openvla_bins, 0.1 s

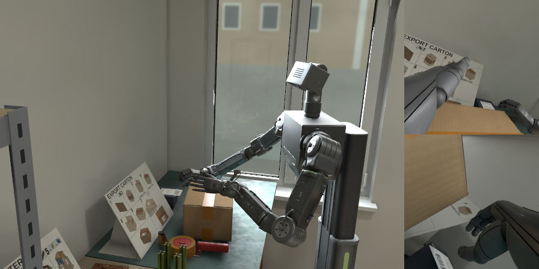R -98 252 2031, -81 56 -15, -32 -64 -70, 26, tips 12 20 105, 17 59 106, 3 59 105, -11 59 102, -24 61 92. L 31 209 1743, -12 7 99, 98 20 10, 25, tips 46 -87 62, 23 -121 81, 4 -129 86, -15 -122 82, -34 -105 70. Base. Camera 1714, 2 -96 -26

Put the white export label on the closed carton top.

133 137 129 114 138 128 85 128 128 128 128 128 128 128 128 128 128 128 128 128 128 128 128 128 128 129 128 128 79 128 128 128 128 128 128 128 128 128 128 128 128 128 128 128 128 128 128
